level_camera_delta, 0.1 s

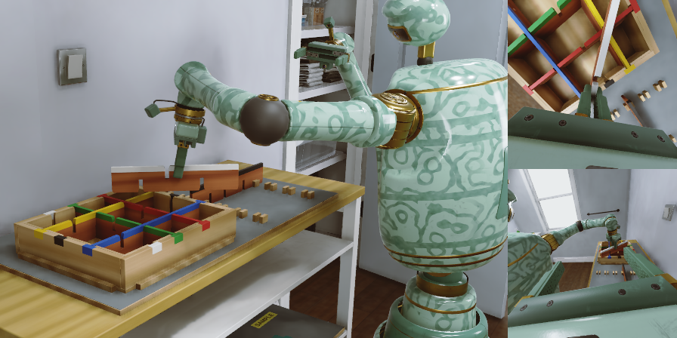R 180 181 1821, -40 7 -91, -91 -10 40, 110. L -163 408 1431, -18 98 -3, -13 1 99, 7. Base. Camera 556, 1 27 96, 100 -3 0

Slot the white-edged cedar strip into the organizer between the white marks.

R500500500 L466500454500520501493 B500500500
